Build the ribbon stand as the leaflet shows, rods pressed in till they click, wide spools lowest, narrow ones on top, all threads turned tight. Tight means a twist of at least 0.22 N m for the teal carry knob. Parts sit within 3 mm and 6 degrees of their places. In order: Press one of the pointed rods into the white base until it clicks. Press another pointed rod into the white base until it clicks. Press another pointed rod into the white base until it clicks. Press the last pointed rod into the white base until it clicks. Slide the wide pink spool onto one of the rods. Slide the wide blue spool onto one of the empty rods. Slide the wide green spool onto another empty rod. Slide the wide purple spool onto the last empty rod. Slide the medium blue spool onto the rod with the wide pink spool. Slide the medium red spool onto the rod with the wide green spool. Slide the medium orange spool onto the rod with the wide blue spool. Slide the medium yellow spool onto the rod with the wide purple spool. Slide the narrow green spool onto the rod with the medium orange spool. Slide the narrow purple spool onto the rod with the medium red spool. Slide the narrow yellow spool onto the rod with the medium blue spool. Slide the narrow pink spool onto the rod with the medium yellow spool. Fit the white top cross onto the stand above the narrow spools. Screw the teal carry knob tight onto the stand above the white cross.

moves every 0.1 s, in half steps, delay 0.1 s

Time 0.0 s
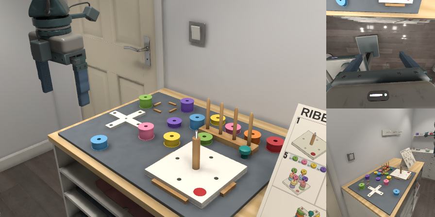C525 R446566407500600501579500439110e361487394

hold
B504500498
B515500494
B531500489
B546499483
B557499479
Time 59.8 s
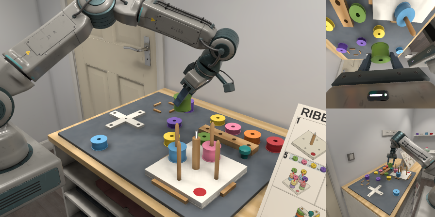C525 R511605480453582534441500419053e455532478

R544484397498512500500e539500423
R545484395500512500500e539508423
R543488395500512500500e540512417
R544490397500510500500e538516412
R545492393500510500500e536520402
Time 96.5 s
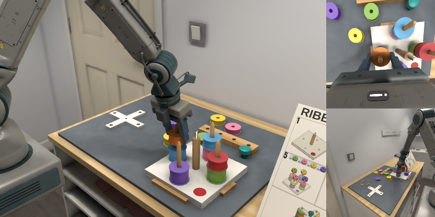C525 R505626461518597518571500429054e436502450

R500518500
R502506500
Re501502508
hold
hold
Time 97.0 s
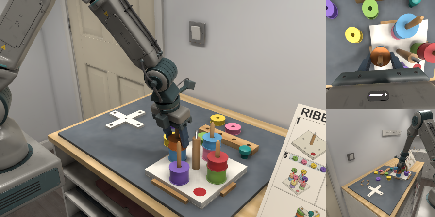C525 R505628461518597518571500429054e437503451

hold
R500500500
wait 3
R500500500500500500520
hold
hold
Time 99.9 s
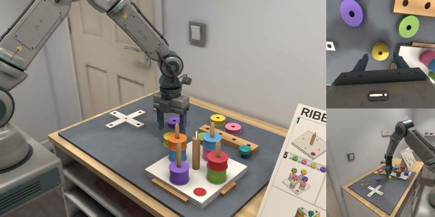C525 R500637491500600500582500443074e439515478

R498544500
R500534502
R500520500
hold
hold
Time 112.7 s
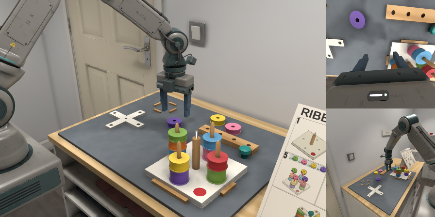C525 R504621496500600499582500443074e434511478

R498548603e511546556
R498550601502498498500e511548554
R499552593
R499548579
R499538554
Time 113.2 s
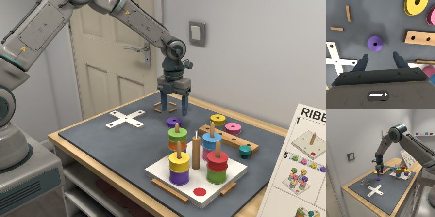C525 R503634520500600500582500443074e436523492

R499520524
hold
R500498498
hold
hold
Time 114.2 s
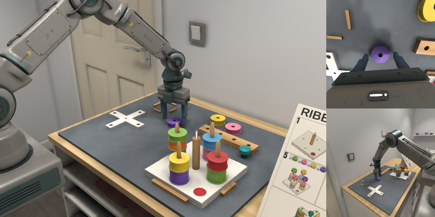C525 R503645523500600500582500443074e439530495

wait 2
R498500500
hold
R500500500500500500460
R500500500500500500460
R500500500500500500460
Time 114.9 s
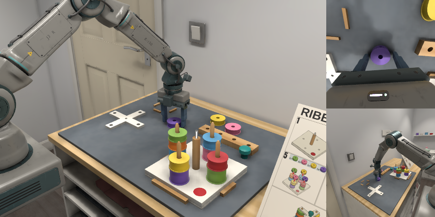C525 R503646523500600500582500443054e440530495

R500500500500500500490
R503484496500500500490
R504454488500500500490
R510426469
R515414446
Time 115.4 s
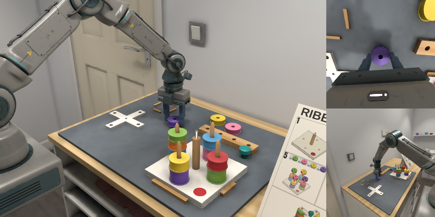C525 R503640521500600500582500443053e438526492

R522418424
R526426413
R529436405498502502500e498464453
R530442401e500470454
R530446401e504472452
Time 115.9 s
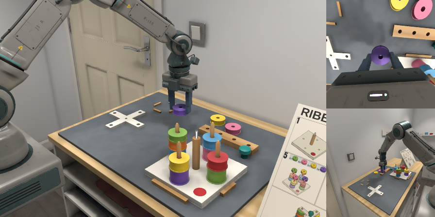C525 R510621501500600500582500443053e437515480

R532448397e507474448
R532452395e509478451
R532458395e511484451
R532460395e512488453
R533464391
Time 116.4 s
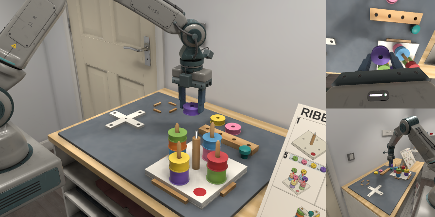C525 R518609476500600500582500443053e439509467

R533468391
R533474389
R533482389
R533492389
R529508405
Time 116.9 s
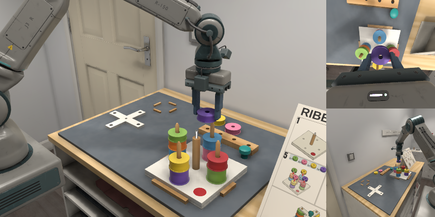C525 R526603448500600500582500443053e445510455

R521526432
R511532463
R504518486
R501504496
R500498500
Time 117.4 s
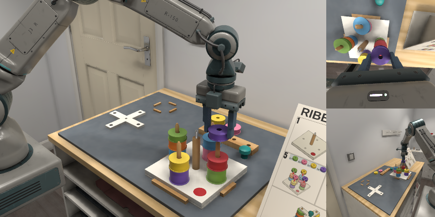C525 R530607435500600500582500443053e450513451

hold
R500500500500500502500
hold
hold
hold
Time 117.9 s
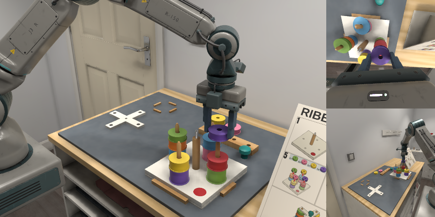C525 R530607435500600500582500443053e450513451

R498510500
R498522500502500498500
R498530500
R500532500
R500542500
R500554500
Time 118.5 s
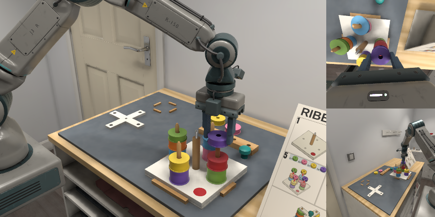C525 R530613435501600501582500443053e452515451

R500550500e519522509
R500538500
R500520502
hold
hold
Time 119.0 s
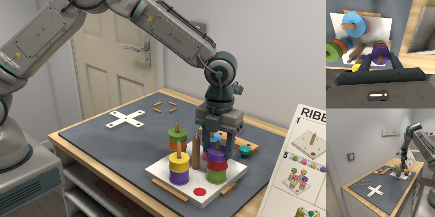C525 R530623435501600501582500443053e455519452

R500502500500500502521
hold
hold
hold
R500494500
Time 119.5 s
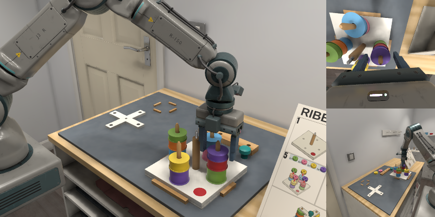C525 R530623435500600501582500443074e455519452

R500470500
R499442506
R504426531503500496500
R510432562505500497500
R516458593506500497500
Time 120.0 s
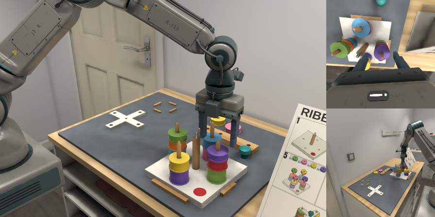C525 R531610441502600502582500443074e450514453

R517486609507500495500
R519506616507500495500
R518514618507500495500
R519522616507500495500
R519526614509500493500
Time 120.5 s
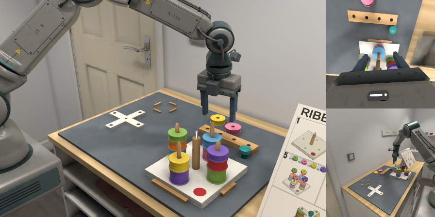C525 R535611469505600508582500443074e450517462

R517532613509500493500
R519532612509500493500e512536546
R519538612507500495500
R519538610507500495500
R517542609509498493500
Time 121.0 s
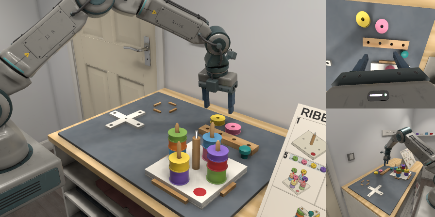C525 R540619497510599514582500443074e454527474

R517544609509498493500
R516548605507500495500
R516552603507500495500
R513554584507500495500
R509548564
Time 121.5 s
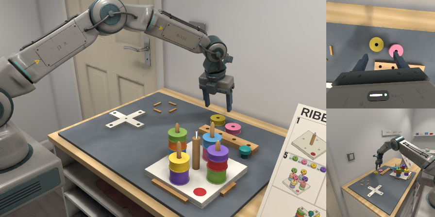C525 R543632523514597520582500443074e458542483

R506530533503500496500
R502512512502500498500
hold
hold
hold
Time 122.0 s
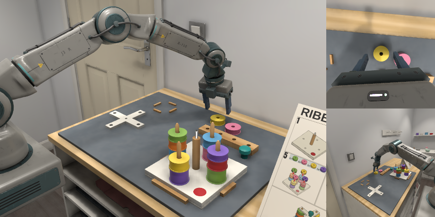C525 R544636527515597521582500443074e459546485

R500524498
R501544496
R501556496
R502544498
R500524500
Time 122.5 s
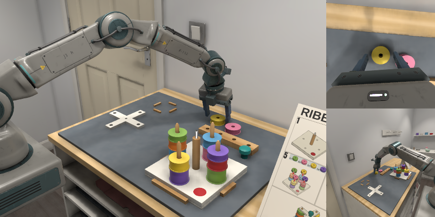C525 R544645527515597521582500443074e460551485

hold
hold
hold
hold
R500500500500500500460
R500500500500500500460
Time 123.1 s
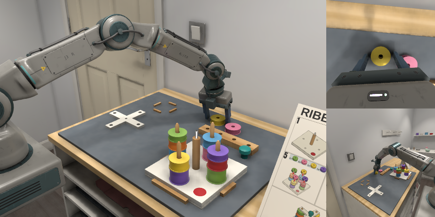C525 R544646527515597521582500443060e461551485

R500500500500500500460
R500500500500500500490
R499486494500500500490
R498460486500500500490
R493434465
R486426442e477424477
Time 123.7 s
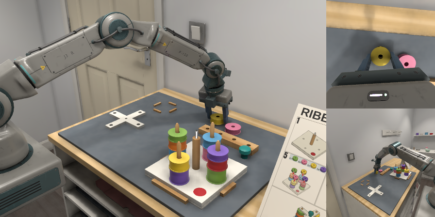C525 R544641525515597522582500443055e459545484

R483428421
R482432413
R480438408
R478442406
R477446404
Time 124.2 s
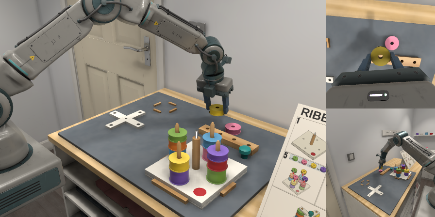C525 R539624505515596522582500443055e453525473

R477446402
R477450400
R477452402
R477458400
R478462398500500502500
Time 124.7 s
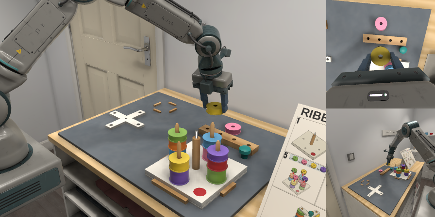C525 R534611480515596522582500443055e446512459

R478474406
R482492423
R489504450
hold
R499500496
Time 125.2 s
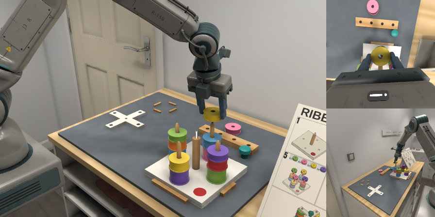C525 R530607462515596522582500443055e444508451

hold
hold
hold
R500510500
R500522498e509508507
R500530498
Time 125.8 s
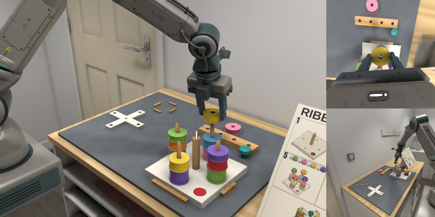C525 R530608462515597521582500443055e444508452

R500534500
R500542502
R500552502
R500548500
R500536502
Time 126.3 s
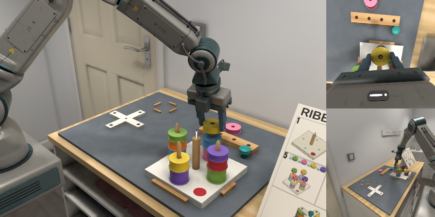C525 R530619461515597521582500443055e449512452

R500518500
hold
hold
hold
R500500502500500500519
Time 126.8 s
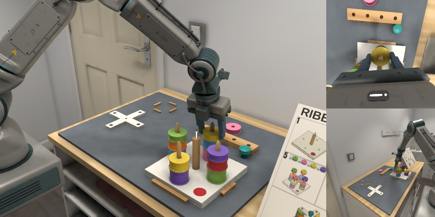C525 R530622461515597521582500443055e450513452

hold
hold
hold
R502496502
R510480517
R521462537
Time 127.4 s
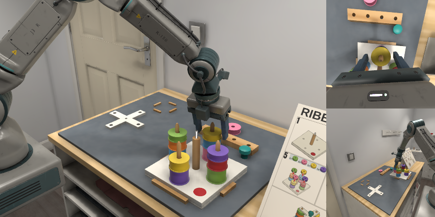C525 R530622462515597521582500443074e449513453

R536470565
R547494587
R553518600
R555526602
R553532600
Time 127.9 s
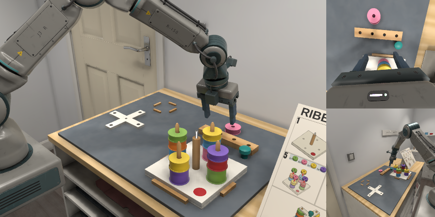C525 R540619481514597521582500443074e455522463

R551538598
R550544594500500498500
R548550589
R539554572
R529554552
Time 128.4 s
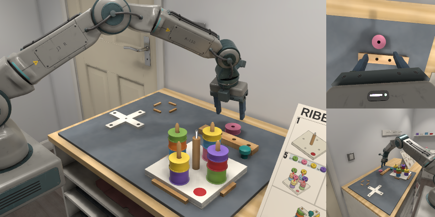C525 R552630504514597521582500443074e464544474

R514534528
hold
hold
R500498498
hold
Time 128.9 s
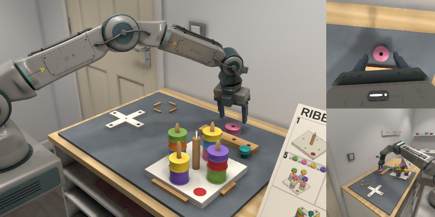C525 R555636510515597521582500443074e466549475

hold
hold
R500524498e503516508
R500546498
R500556498
R502542500
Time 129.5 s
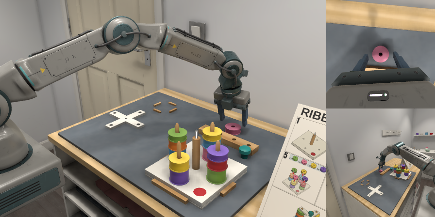C525 R555642509515597521582500443074e467553476

R500524498
hold
R500500500
hold
hold
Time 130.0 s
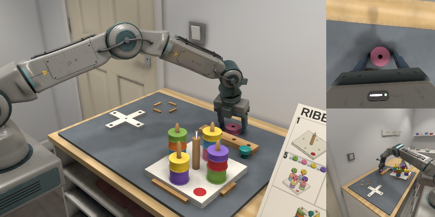C525 R555646509515597522582500443074e467555476

R500500500500500500460
R498500500500500500460
R500500500500500500460
R500500500500500500490
R500486500500500500490
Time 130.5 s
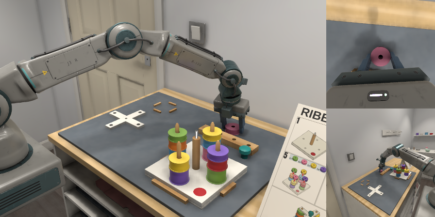C525 R555646509515597522582500443055e467555476

R500462500500500500490
R495434493
R487414480
R475410460
R461416442
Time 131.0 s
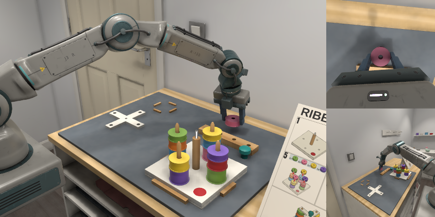C525 R554632507515596522582500443055e463542474

R453430431
R447438426
R444446422
R443450418
R441454415e453432463
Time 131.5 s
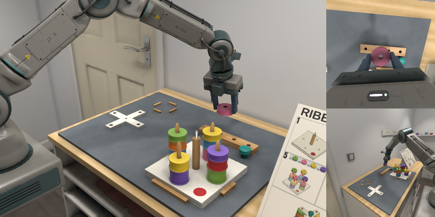C525 R542616489516596522582500443055e452519464

R441458415
R441462415
R441466411
R439470411500500502500
R439474411
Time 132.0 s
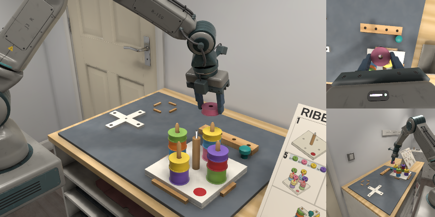C525 R527606468516596521582499443055e439505454

R437478413
R437482411
R437490411
R439502411500500502500
R448518424
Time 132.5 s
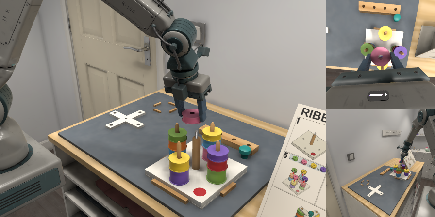C525 R511602445516596521582499443055e428496443

R465532447
R481530473
R491518491
R498504498
hold
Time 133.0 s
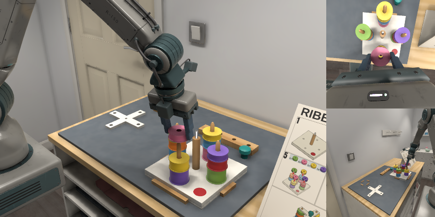C525 R505607436515597521582500443055e428496440

hold
hold
hold
R502510500
R502522500
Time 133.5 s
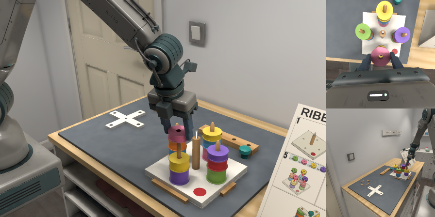C525 R505607436515597521582500443055e428496440

R502530500
R502534500
R500544500
R500554502
R502552502e532518502
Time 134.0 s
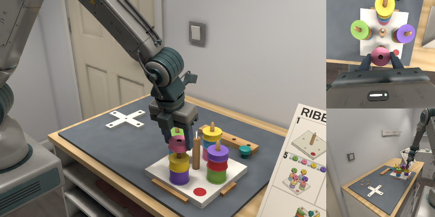C525 R505617435515597521582500443055e434500439

R502538502e526516504
R502520502
hold
hold
hold
R502502502500500500519
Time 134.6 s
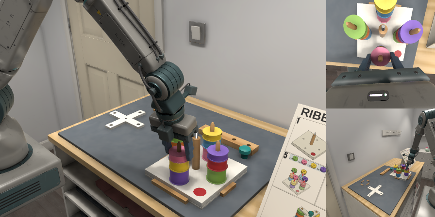C525 R505622435515597521582500443055e437502440

hold
hold
hold
R498482502
R495452509
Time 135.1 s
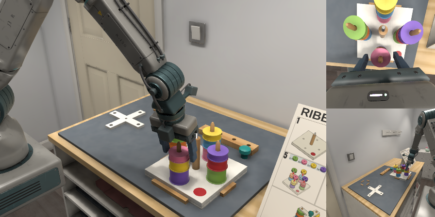C525 R505623436515597521582500443074e437501440

R486430528498502502500
R476430557495504503500
R467450582494504503500
R463470596494504503500
R460486600495504503500
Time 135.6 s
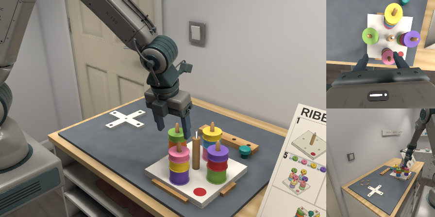C525 R500609448514597518581499441074e423494447

R458498601495504505500
R460506602495504505500
R460512602495504505500
R460516602495506503500
R458520601495506503500
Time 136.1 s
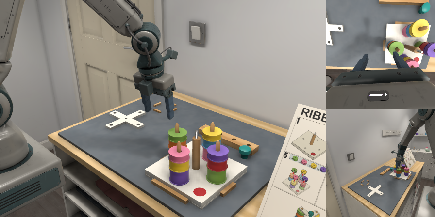C525 R490609474510599513578500438074e417494456

R460524600493504505500
R460526600493504505500e494516562
R460530600495504505500e493520564
R460530600495506503500
R461532598495506503500
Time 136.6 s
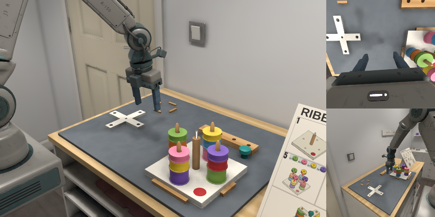C525 R479616499506600507576500435074e415498471

R462534598495504505500
R461538596495504505500
R461540596495504503500
R461542596497504504500
R463546594497504504500
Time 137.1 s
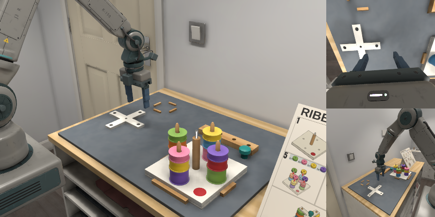C525 R469625523503600502573499431074e414506487

R467548582497504504500
R473548567497502504500
R482538544
R493520521
hold
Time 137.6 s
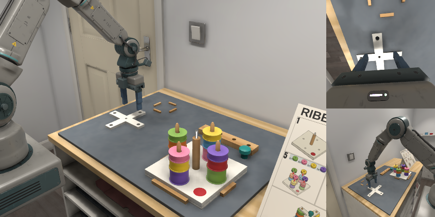C525 R462636540500600500571500430074e414515499

hold
R500498498500502500500
hold
R500500500500500500500
hold
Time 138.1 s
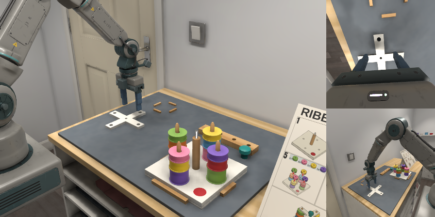C525 R462636540500600500571500429074e414515498

hold
R498524500500500500478
R496548499
R496558497
R500546498
R500526500
